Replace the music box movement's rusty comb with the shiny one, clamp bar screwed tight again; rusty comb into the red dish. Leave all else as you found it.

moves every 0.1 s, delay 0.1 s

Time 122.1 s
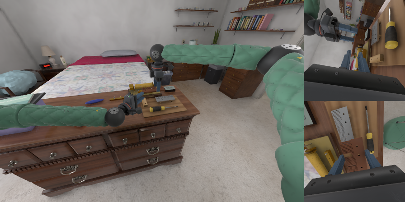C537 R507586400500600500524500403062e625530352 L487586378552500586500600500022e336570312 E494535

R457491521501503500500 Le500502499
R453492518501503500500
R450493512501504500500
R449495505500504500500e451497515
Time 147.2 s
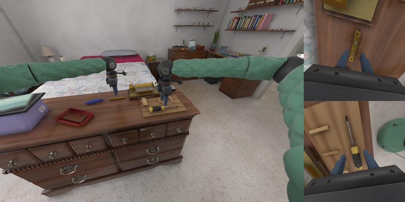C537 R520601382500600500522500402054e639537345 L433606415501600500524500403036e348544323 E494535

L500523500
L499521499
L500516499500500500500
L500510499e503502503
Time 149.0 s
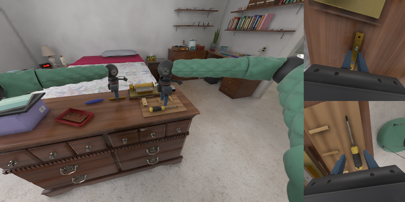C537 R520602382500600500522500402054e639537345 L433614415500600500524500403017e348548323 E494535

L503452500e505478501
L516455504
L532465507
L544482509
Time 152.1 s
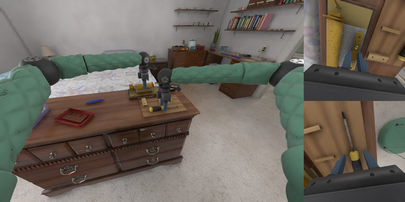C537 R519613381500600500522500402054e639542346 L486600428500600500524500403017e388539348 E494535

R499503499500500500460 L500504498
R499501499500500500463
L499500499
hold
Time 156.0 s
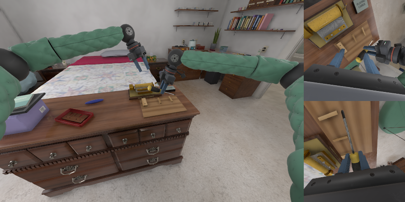C537 R515586392465594495517501401026e646542340 L489558412544590491578458455058e370530337 E494535

R493469518498503517500 L501480490495483492500
R493469518497502517500 L501479489494483491500
R493472516497502516500e502510500 L501480490494484491500
R494475514498502514500e500508501 L501481489494484492500
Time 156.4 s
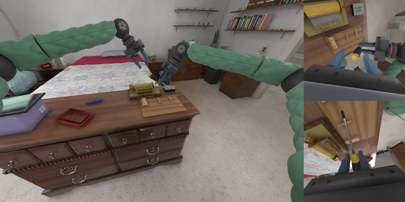C537 R512573401443582493513501401026e649546339 L490549408556583497581445479058e363529332 E494535

R495480510499502511500e500508501 L500481490495484492500
R497489505499501506500e500506501 L501483491496486493500
R499495502 L500487493497490495500
R499499500500500501500 L500493496498494497500
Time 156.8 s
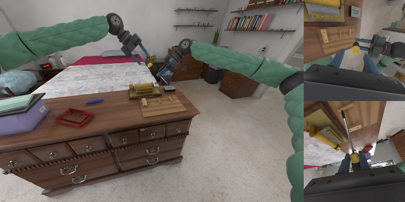C537 R510565406430571493510500401026e649549338 L490541404565576505576435502058e357526327 E494535

L500498498
hold
L499500498500500500500
hold
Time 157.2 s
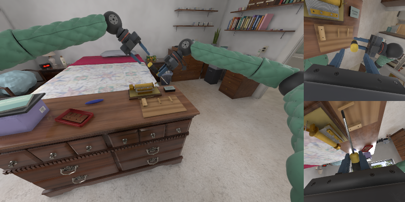C537 R510565406430571493510500401026e649549338 L490540403566574507574433507058e356526325 E494535

hold
L500500499
hold
R499500498 L500500499
hold
L500500499
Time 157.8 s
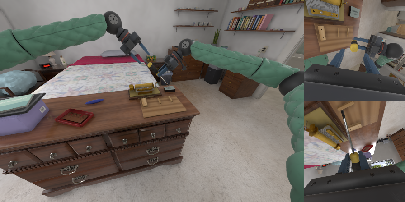C537 R510565406430571493510500401026e649549338 L490540403566574507574433508058e356526325 E494535

hold
L501502499
L508509500
L516518501e510505509
L525529502e514508513
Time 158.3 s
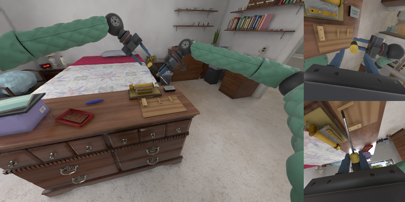C537 R510565406430571493510500401026e649549339 L493542404566575507574433508058e357526326 E494535

L530534503e518511517
L527531503e517511516
L521525501e515508513
L514517500
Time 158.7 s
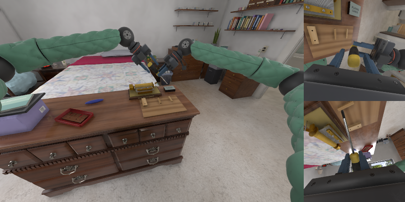C537 R510564406430571493510500401026e649549338 L504555405566575507574433508058e363529332 E494535

L511512500
L505507499
L501502499
hold
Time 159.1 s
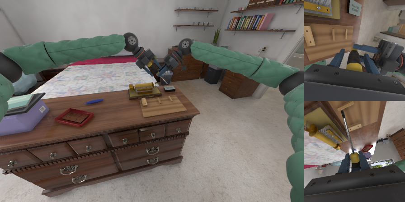C537 R510564406430571493510500401026e649549338 L508560405566575507574433508058e366531334 E494535

L499499499500500500460
L499500499500500500460
L499500499500500500460
L500500499500500500460
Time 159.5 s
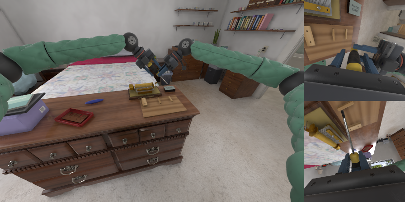C537 R510564406430571493510500401026e649549338 L508560406566575507574433508044e366531335 E494535

L500500499500500500467
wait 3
R499500499500500500526
hold
hold
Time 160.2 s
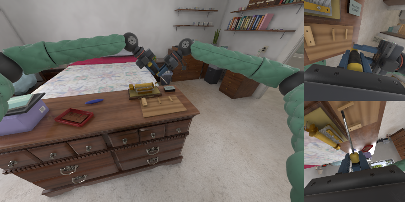C537 R510564406430571493510500401030e649549338 L508560406566575507574434508029e366531335 E494535

hold
R502497499
R507492500
R511488500 L498499500501501501500
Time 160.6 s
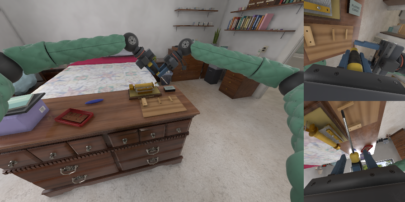C537 R510564406430571492510500401052e649549338 L508560406566575507574434508029e366531335 E494535

R512487500 L496498503502503504500
R513487500 L494496507502506507500
R513487501501500500500e503493496 L492495510502509510500
R510490501503499499462e502493497 L491495512502511512500
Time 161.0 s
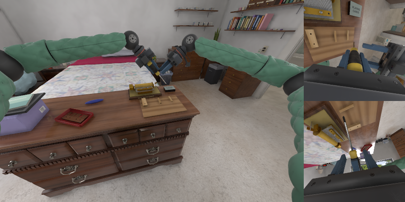C537 R515559406430571493510500401052e652548336 L507559407562578505578438503029e368529336 E494535

R503496501507498498500 L490494513503511513500
R496502502511497498500 L490493514504511514500
R490508503513497498500 L489494513503511514500
R486511503513497497500 L489494513503511513500e524483507
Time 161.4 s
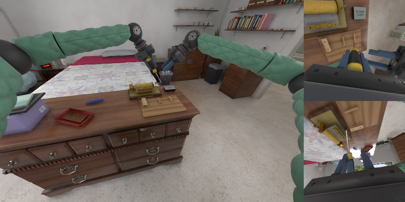C537 R517556407431572498513509401029e653546335 L503556413546589499588454487029e377523339 E494535

R486512502512497497500 L489494514504511513500
R486511501512497498500 L489493514504511513500
R487512502513497498500 L489493514503511514500
R487511503513497497500 L489494514503511514500
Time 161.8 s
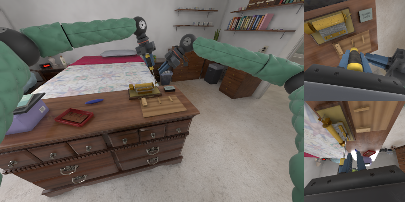C537 R512562409434574508518527405014e651546337 L498554420528596497591473470029e387516342 E494535

R486512502512497497500 L489494515503511513500
R486512502512497497500e493499506 L490501514503511512500
R486511502513497498500e494499505 L491513512503509511500
R486511502513497498500 L493520508503507508500
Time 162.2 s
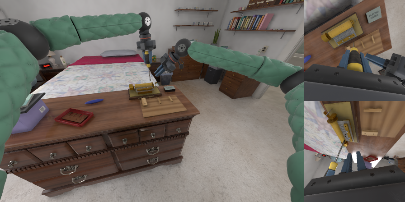C537 R506567410436575519524543413014e649547338 L494552427508600498588492454029e396512344 E494535

R486512502512497497500 L496522503502503504500
R486511502512497497500 L498517500
R486510502513497498500 Le502503502
R486511502513497498500
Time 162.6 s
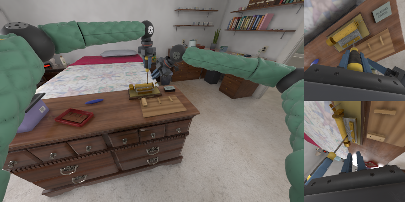C537 R500572412438572530530557424014e646547340 L492561429500600500586500448029e398514345 E494535

R486511502512497498500 L500499498
R486511502512497497500
R486510502513497497500
R486510502513497498500e493503506
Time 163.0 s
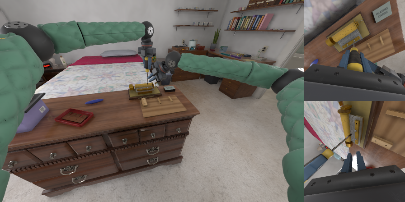C537 R495577413438568540535569437014e644549343 L492561429500600500586500448029e398514345 E494535

R487510502512497498500
R485514502513497497500
R485522502514497497500
R488527502511497498500
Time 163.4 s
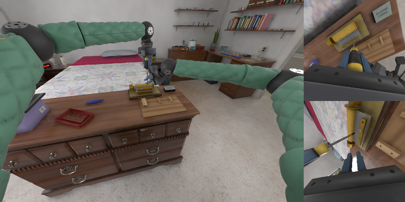C537 R489582415439562549541578453014e641551345 L492561429500600500586500448029e398514345 E494535

R494525500505499499500
R497519499
R499508499
hold
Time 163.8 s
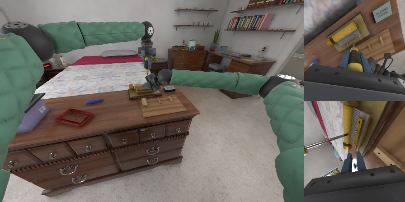C537 R485592415439558554543582462014e639558347 L492561429500600500586500448029e398514345 E494535

hold
L500506498
L500511498500496500500
L500509499500477500500
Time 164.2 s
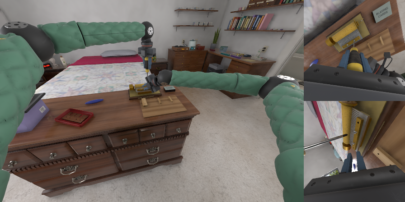C537 R486592415439558554543582462014e639558347 L492562429500600500586500448029e398514345 E494535

L500502500500457500500e505493498
L500499500500448500500
L499498500500445500500e506489497
L498500499500445499500e505488497
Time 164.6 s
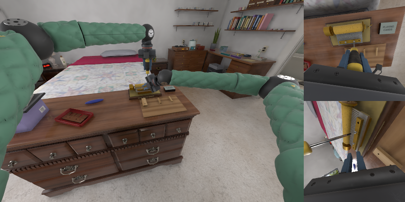C537 R486592415439558554543582462014e639558347 L493564429500600500600500500029e399511344 E494535

L497499499500446499500
L499500499500445500500e507489497
L499499499500445500500
L500499500500446500500e509486496
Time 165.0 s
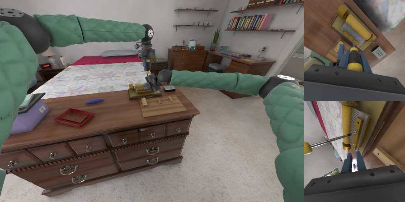C537 R486592415439558554543582462014e639558347 L492565429500600500568500573029e401505342 E494535

L499500499500449500500
L499499499500468500500
hold
hold
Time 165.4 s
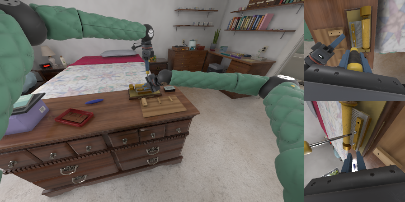C537 R486592415439558554543582462014e639558347 L492564429500600500507500600029e403500341 E494535

hold
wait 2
L500505500
L500511500
L500512500
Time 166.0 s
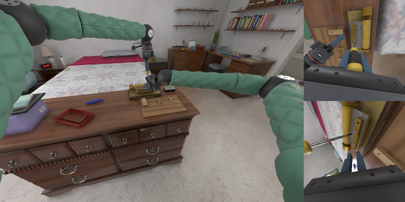C537 R486592415439558554543582462014e639558347 L492565430500600500506500600029e403500341 E494535

L499508499
hold
L499504499
L500504498500498500500
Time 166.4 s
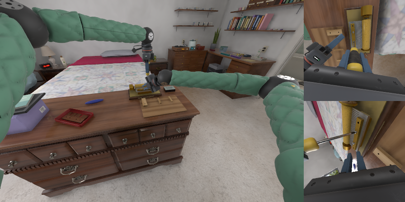C537 R486592415439558554543582462014e639558347 L492568430500600500507500600029e403502341 E494535

hold
hold
L500504499499521500500e501509504
L500504499499545500500e498516507
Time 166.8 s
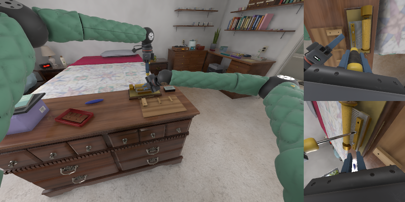C537 R486592416439558554543582462014e639558347 L493568430500600501507499600029e403502341 E494535

L500504499499554500500e495520507
L499504497500554499500e494519507
L499504497500556499500e494520507
L499504499499556500500e496521507
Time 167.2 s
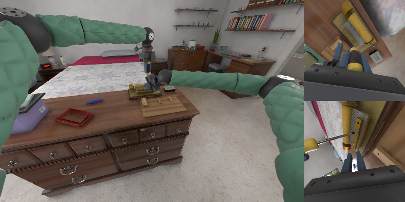C537 R486592415439558554543582462014e639558347 L493568429500600501571500570029e401507343 E494535

L499504499499556500500e497520507
L498504498500556499500e495519506
L498504498500557499500e495518505
L498504498500557500500e498518506
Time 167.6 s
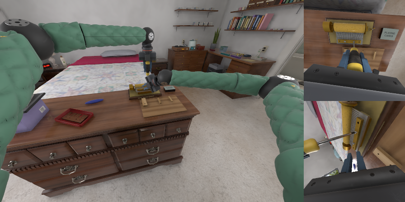C537 R486592415439558554543582462014e639558347 L493568429500600500600500495029e398513345 E494535

L498504499500556500500e499517506
L498504499500554500500e498516505
L498504499500555500500e499516505
L498503499500555500500e499514504
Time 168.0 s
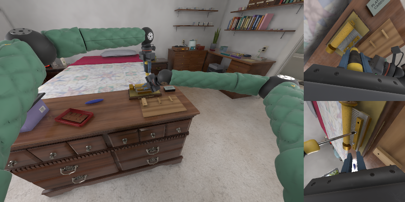C537 R486592415439558554543582462014e639558347 L492568429500600500563500422029e397518346 E494535

L498503500500556500500
L499503500500556500500e499516504
L499503499501556500500
L498503499501555499500e499513504
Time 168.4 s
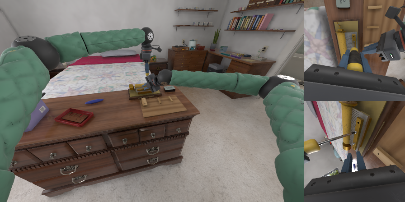C537 R486592415439558554543582462014e639558347 L492568429500600500485500401029e396523348 E494535

L498503500500555499500
L498503500500556499500e501512504
L500503500500556500500
L500503500500555500500e503511504
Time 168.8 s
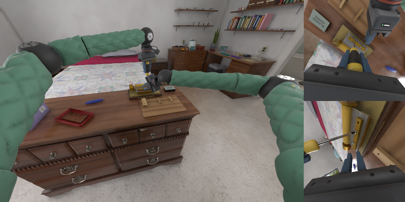C537 R486592415439558554543582462014e639558347 L492568429500600500417500444029e396527349 E494535

L499503500500556499500
L499503500500551499500e501510503
L499503500500533499500
hold
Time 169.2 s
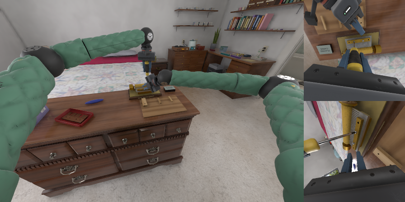C537 R486592415439558554543582462014e639558347 L492568430500600500402500521029e396530350 E494535

L499503499
hold
hold
L500499499500497500500
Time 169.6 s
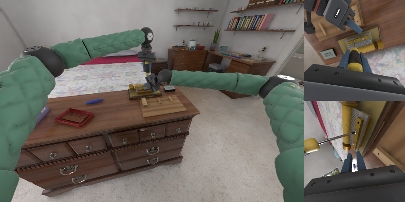C537 R486592415439558554543582462014e639558347 L492568430500600500405500531029e396531350 E494535

L500496499500495500500
L499496499500496499500
L499497499500495499500
L499499498500478500500
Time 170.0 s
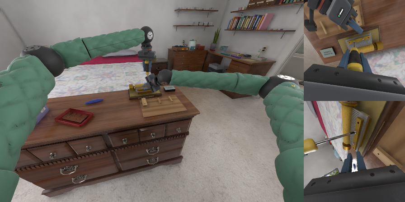C537 R486592415439558554543582462014e639558347 L492567430500600500403500525029e396530349 E494535

L499500498500458500500e502495500
L499500498500448500500
L499499498500446500500e502494499
L499500498500446500500e503493499
